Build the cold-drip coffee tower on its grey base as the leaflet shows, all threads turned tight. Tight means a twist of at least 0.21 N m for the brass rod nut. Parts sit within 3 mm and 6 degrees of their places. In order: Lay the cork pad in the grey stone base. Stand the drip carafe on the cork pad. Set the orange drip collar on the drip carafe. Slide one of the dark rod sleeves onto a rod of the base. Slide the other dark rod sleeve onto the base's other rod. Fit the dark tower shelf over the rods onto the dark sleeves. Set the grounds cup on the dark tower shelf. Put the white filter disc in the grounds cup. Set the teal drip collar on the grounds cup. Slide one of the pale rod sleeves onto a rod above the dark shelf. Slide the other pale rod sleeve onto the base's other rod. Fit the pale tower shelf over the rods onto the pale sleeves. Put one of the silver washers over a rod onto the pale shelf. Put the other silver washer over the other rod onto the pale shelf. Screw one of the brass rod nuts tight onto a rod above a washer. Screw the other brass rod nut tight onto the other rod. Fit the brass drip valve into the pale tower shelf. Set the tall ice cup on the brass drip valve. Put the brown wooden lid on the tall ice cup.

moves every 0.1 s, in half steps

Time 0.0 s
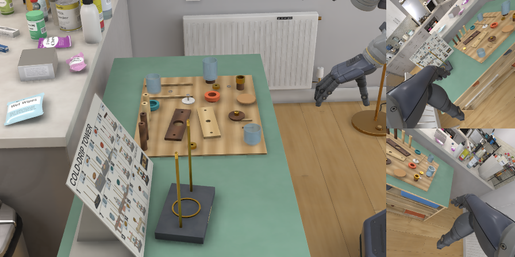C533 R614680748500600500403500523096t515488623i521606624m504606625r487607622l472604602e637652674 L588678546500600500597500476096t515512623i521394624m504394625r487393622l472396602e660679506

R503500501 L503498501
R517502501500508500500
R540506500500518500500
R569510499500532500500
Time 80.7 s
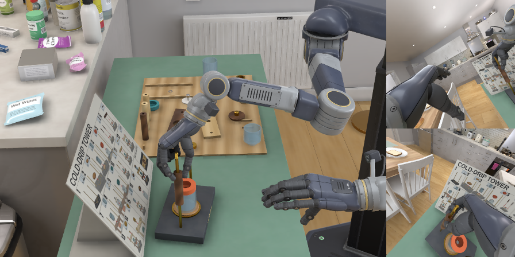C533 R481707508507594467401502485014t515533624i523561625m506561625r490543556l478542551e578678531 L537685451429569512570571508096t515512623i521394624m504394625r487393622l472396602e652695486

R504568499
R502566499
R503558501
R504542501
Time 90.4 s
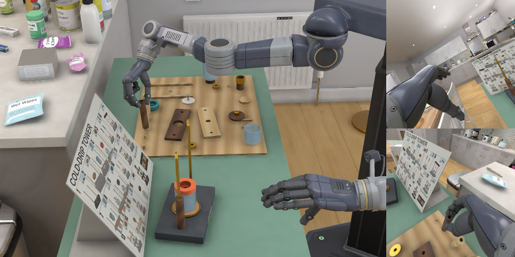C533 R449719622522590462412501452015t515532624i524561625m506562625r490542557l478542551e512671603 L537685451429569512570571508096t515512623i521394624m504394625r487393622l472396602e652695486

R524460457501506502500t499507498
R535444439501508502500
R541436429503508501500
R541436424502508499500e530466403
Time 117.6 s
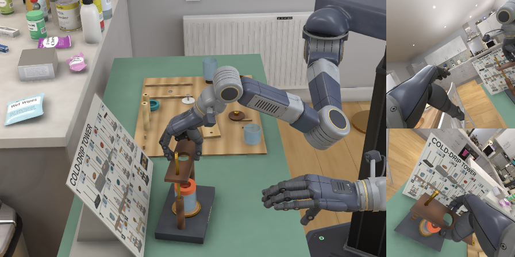C533 R484705526501600501402500519053t515513624i524581625m506581625r490543556l478542551e577692534 L538685451429569512570571509096t515512623i521394624m504394625r487393622l472396602e652695486

R501546502
R501546502
R501544502
R503536501
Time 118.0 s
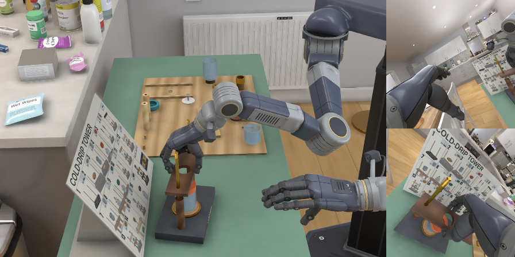C533 R484716526501600502402500519053t515513624i524581625m506581625r490543556l478542551e578698536 L538685451429569512570571509096t515512623i521394624m504394625r487393622l472396602e652695486

R503526501
R503518501
R503512501
R501506502
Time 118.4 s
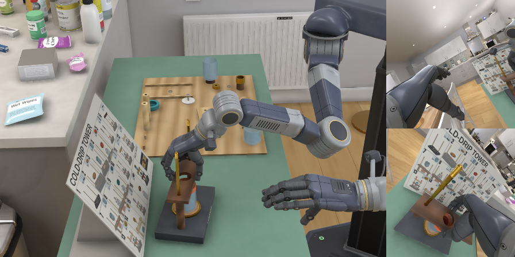C533 R484721526501600502402500519053t515513624i524581625m506581625r490543556l478542551e579701538 L538685451429569512570571509096t515512623i521394624m504394625r487393622l472396602e652695486

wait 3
Rt500509499i500495499m500495499
Rt500499500i500499500m500499500
Rt500499500i500502500m500502500
Rt500498500i500503500m500503500
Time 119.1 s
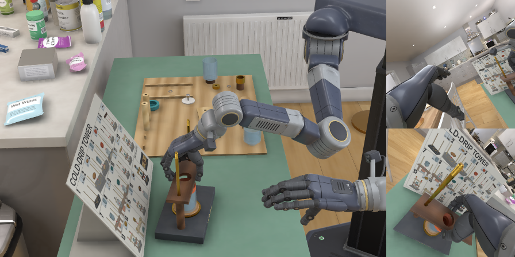C533 R484721526501600502402500519057t515510624i524582625m506582625r490543556l478542551e579701538 L538685451429569512570571509096t515512623i521394624m504394625r487393622l472396602e652695486

Rt500497500i500504500m500504500
Rt500492500i500508500m500508500r500499502l500499501
Rr501497503l501497503
Rt500496500r500498506l501498505
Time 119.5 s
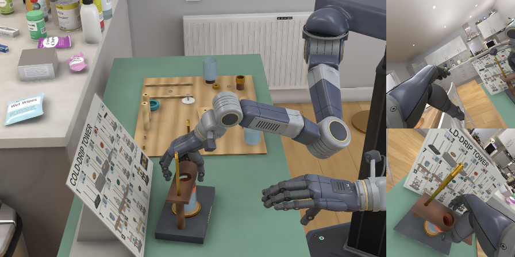C533 R484721526501600502402500519072t515503624i524590625m506590625r490540558l478539553e579701538 L538685451429569512570571509096t515512623i521394624m504394625r487393622l472396602e652695486

Rr500499504
Ri499500500r500500503l500500502
R503488501r500500502l500500502
R503470501r500500502e497478490
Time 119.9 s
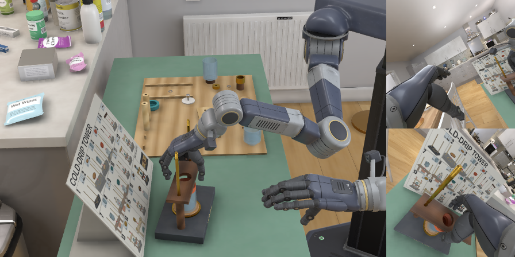C533 R484720526501600502402500519072t515503624i524590625m506590625r490540563l478539557e579701537 L537685451429569512570571509096t515512623i521394624m504394625r487393622l472396602e652695486

R518462498r500500502
R546468494r500500502l501500502
R574476494r500500502
R592484499r500500502
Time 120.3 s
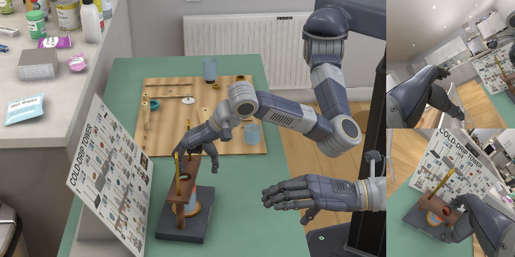C533 R495713525500600501402500519072t515503624i523590625m506590625r490540565l479539559e585699536 L537685451429569512570571509096t515512623i521394624m504394625r487393622l472396602e652695486

R590492520499490498500l500500501
R575500554499472498500e560528519
R557508581499462498500e546530521
R543512591500462500500e526528521
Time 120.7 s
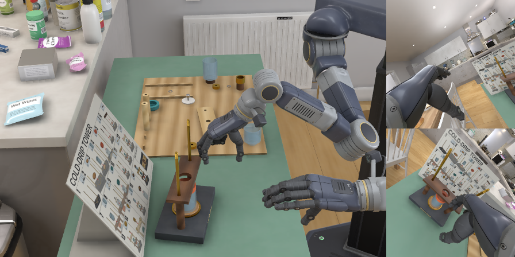C533 R510714537500600501400500498072t515503624i523590625m506590625r490540566l479539559e599706540 L538685451429569513570571509096t515512623i521394624m504394625r487393622l472396602e652695486

R532510582500468500500
R523508562502476499500
R514504538502486499500
R505502517
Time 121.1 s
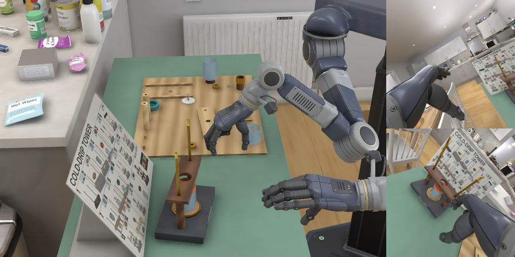C533 R515715549500600501402500483072t515503624i523590625m506590625r490540566l479539559e600710543 L538685451429569512570571509096t515512623i521394624m504394625r487393622l472396602e651695486

R501500504499498498500
hold
R501498502
hold
R503500501
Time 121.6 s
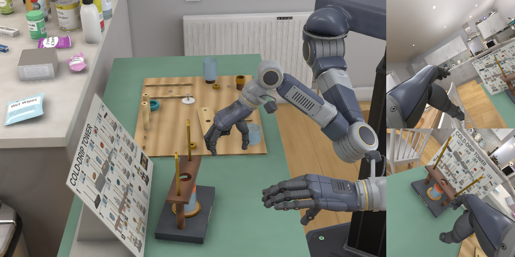C533 R515715549500600501402501482072t515503624i523590625m506590625r490540566l479539559e599709543 L538685451429569512570571509096t515512623i521394624m504394625r487393622l472396602e652695486

hold
R501500502e507496508 Le501492502
Re510492512 L501500504e499486504
Re512490517 Le500486506
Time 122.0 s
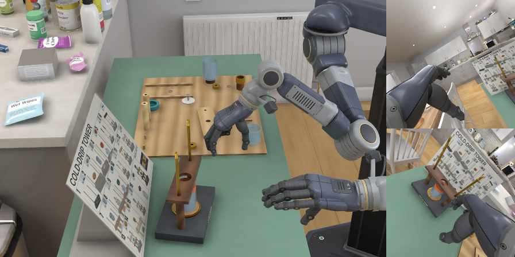C533 R515716549500600501402501482072t515503624i523590625m506590625r490540566l479539559e601708544 L538685451429569512570571509096t515512623i521394624m504394625r487393622l472396602e652693486

Re512492519 Le498484507
Re513488521 Le496480508
Re515486522 Le497480509
Re514486525 L503500501e497478509
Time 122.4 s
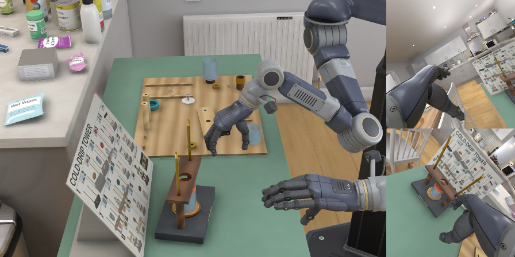C533 R515716549500600501402501482072t515503624i523590625m506590625r490540566l479539559e604706549 L538685451429569512570571509096t515512623i521394624m504394625r487393622l472396602e652690488

Re515484527 Le497476509
Re515482527 Le495474510
Re514482525 Le495474510
Re511482522 L501498502e494476508
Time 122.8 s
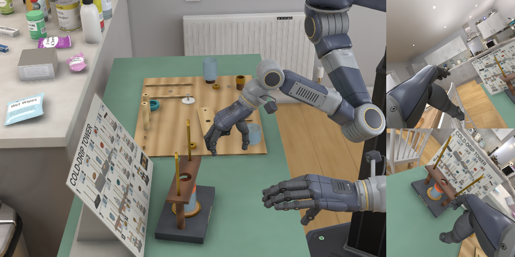C533 R515716549500600501402501482072t515503624i523590625m506590625r490540566l479539559e607702555 L538685451429569512570571508096t515512623i521394624m504394625r487393622l472396602e652685490

Re508484520 Le494478508
Re507486517 Le495480506
Re506488513 Le495484506
R503496501
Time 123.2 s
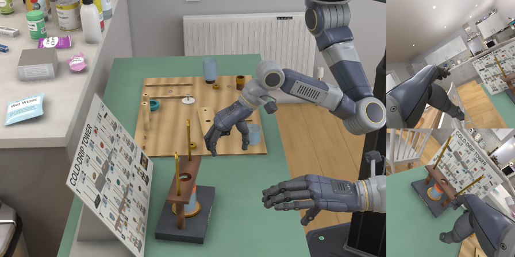C533 R515716549500600501402501482072t515503624i523590625m506590625r490540566l479539559e609699558 L538685451429569512570571509096t515512623i521394624m504394625r487393622l472396602e652681491

Re501494502 L501496504e496492501
R501498502
hold
hold
hold
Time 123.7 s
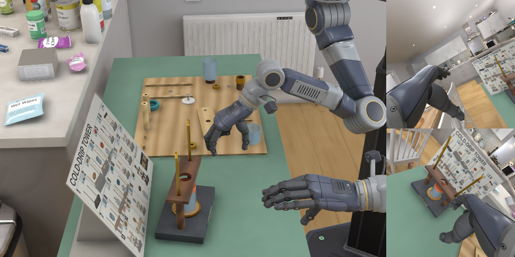C533 R515716549500600501402501482072t515503624i523590625m506590625r490540566l479539559e609698559 L538685451429569512570571509096t515512623i521394624m504394625r487393622l472396602e651680492

R503474503500512500500
R508452506500528500500
R532448515500546500500
R559458528500558500500
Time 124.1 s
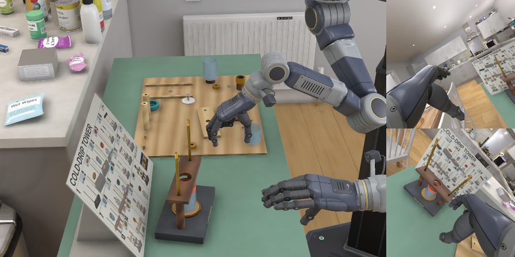C533 R518708550501600501400501502072t515503624i523590625m506590625r490540566l479539559e611694555 L537685451429569512570571509096t515512623i521394624m504394625r487393622l472396602e652680492

R581482538500560500500
R591506545500556500500
R595518550502554499500
R595522550502554499500e566502570
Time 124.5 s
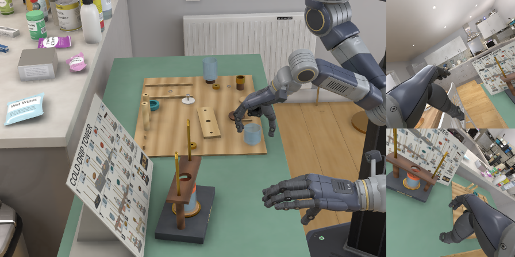C533 R536707559500600500410500544072t515503624i523590625m506590625r490540566l479539559e626694566 L538685451429569512570571508096t515512623i521394624m504394625r487393622l472396602e652680492

R592522553502558499500e560494565
R587522557502562499500e560474546
R572524563499566498500e565442513
R555526569499568498500e557420480
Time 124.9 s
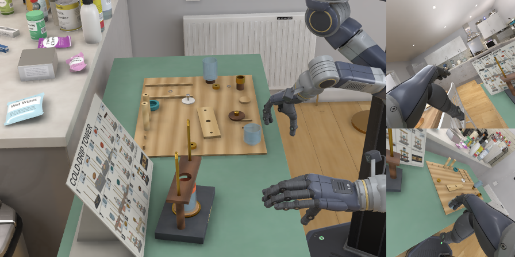C533 R554712571499600499439500580072t515503624i523590625m506590625r490540566l479539559e640688577 L538685451429569513570571509096t515512623i521394624m504394625r487393622l472396602e651680492

R531528578501568497500e524436455
R505528589502568499500e481476439 L501500502
R474526590502564499500
R448522588502558499500
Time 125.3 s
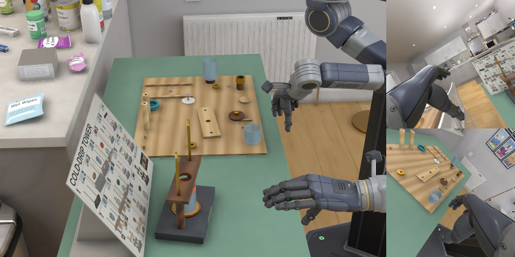C533 R556718589500600500486500599072t515503624i523590625m506590625r490540566l479539559e637682564 L538685451429569512570571509096t515512623i521394624m504394625r487393622l472396602e651680492

R438520582500554500500
R436522578500552500500
R443530572500548500500
R453540563501540502500
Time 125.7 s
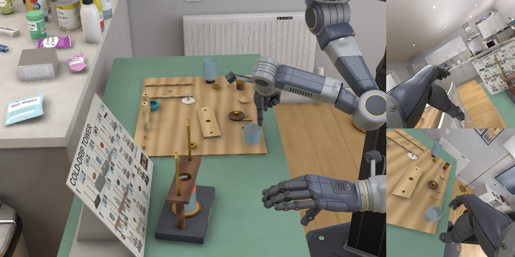C533 R542724605501600500525500597072t515503624i523590625m506590625r490540566l479539559e606690549 L538685451429569512570571509096t515512623i521394624m504394625r487393622l472396602e652680492

R471546541501524502500
R487544519
R498526507501502502500
hold
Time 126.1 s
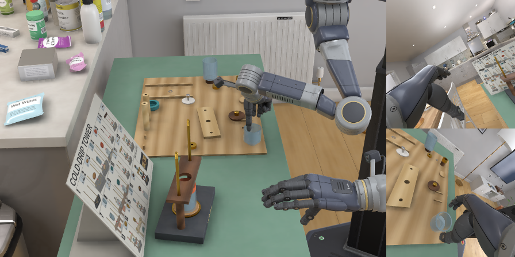C533 R538733611500600500536500593072t515503624i523590625m506590625r490540566l479539559e598693550 L538685451429569512570571509096t515512623i521394624m504394625r487393622l472396602e652680492

R503500501500500500500
hold
hold
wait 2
R500510500
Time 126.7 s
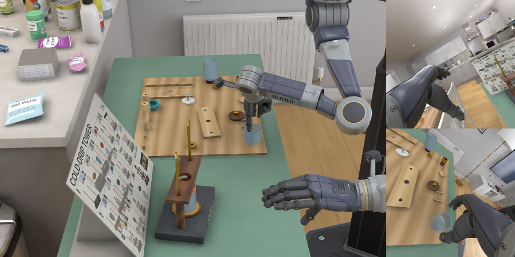C533 R538733611500600500536500593072t515503624i523590625m506590625r490540566l479539559e598693550 L538685451429569512570571509096t515512623i521394624m504394625r487393622l472396602e651680492

R499522498
R500532500
R501538502
R501534502
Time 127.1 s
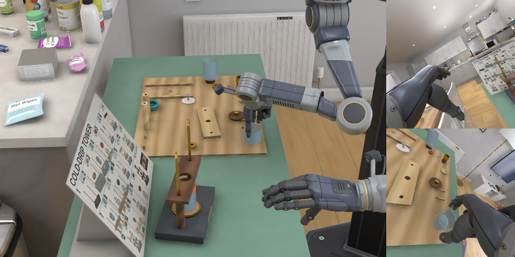C533 R538739611500600500536500593072t515503624i523590625m506590625r490540566l479539559e599694551 L538685451429569512570571509096t515512623i521394624m504394625r487393622l472396602e652680492

R502526499
R503514501
hold
hold
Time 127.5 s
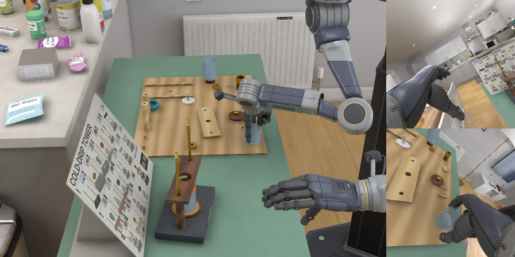C533 R538743611500600500536500593072t515503624i523590625m506590625r490540566l479539559e600694552 L538685451429569512570571509096t515512623i521394624m504394625r487393622l472396602e651680492

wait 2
Rt500505500i500495500m500495500
R499498503
Rt500505500i500495500m500495500
R501500502t500504500i500495500m500495500
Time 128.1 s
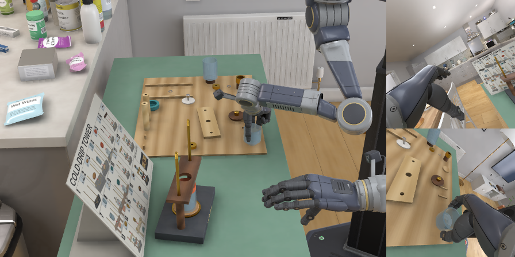C533 R538743611500600500536500593062t515508624i523585625m506585625r490540566l479539559e599695552 L538685451429569512570571509096t515512623i521394624m504394625r487393622l472396602e652680492

Rt500504500i500495500m500495500
Rt500504500i500495500m500495500
Rt500504500i500495500m500495500
Rt500499500i500495500m500495500
Rt500503500i500499500m500499500
